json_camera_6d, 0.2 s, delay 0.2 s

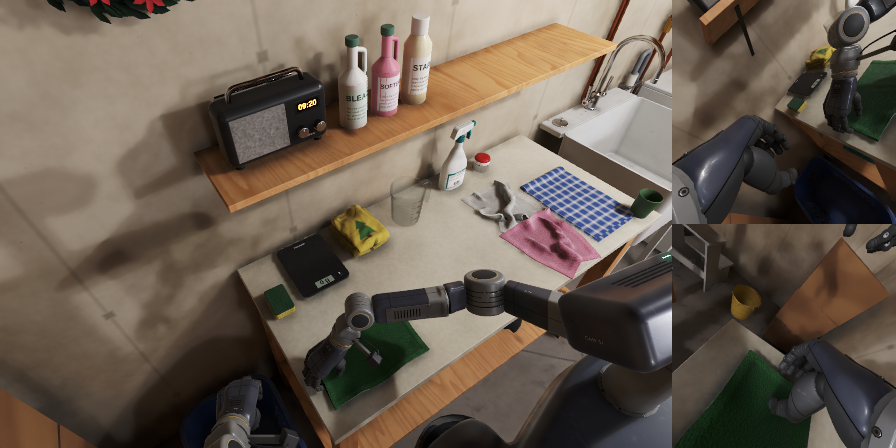R -18 402 1047, 8 68 73, -85 43 -30, 44, tips 15 18 124, 21 76 126, 4 76 126, -13 77 122, -27 79 110. L -165 378 831, 3 55 83, 12 83 -55, 29, tips 15 -25 124, 21 -68 125, 4 -69 125, -13 -68 122, -27 -71 109. Base. Camera 1055, -5 -69 -72
{"right": {"position": [-0.018, 0.402, 1.047], "rotation": [0.522, 0.594, -0.612, -0.849, 0.432, -0.305], "gripper": 0.044, "thumb": [0.015, 0.018, 0.124], "index": [0.021, 0.076, 0.126], "middle": [0.004, 0.076, 0.126], "ring": [-0.013, 0.077, 0.122], "little": [-0.027, 0.079, 0.110]}, "left": {"position": [-0.165, 0.378, 0.831], "rotation": [0.992, -0.118, 0.044, 0.123, 0.826, -0.550], "gripper": 0.029, "thumb": [0.015, -0.025, 0.124], "index": [0.021, -0.068, 0.125], "middle": [0.004, -0.069, 0.125], "ring": [-0.013, -0.068, 0.122], "little": [-0.027, -0.071, 0.109]}, "base": [0.000, 0.000, 0.000]}

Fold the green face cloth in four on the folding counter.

{"right": {"position": [-0.018, 0.404, 1.049], "rotation": [0.521, 0.595, -0.611, -0.849, 0.430, -0.305], "gripper": 0.044, "thumb": [0.015, 0.017, 0.124], "index": [0.021, 0.077, 0.126], "middle": [0.004, 0.076, 0.126], "ring": [-0.013, 0.077, 0.121], "little": [-0.027, 0.079, 0.110]}, "left": {"position": [-0.166, 0.378, 0.831], "rotation": [0.992, -0.119, 0.043, 0.123, 0.826, -0.550], "gripper": 0.029, "thumb": [0.014, -0.024, 0.124], "index": [0.021, -0.068, 0.125], "middle": [0.004, -0.069, 0.125], "ring": [-0.013, -0.069, 0.122], "little": [-0.027, -0.071, 0.109]}, "base": [0.000, 0.000, 0.000]}
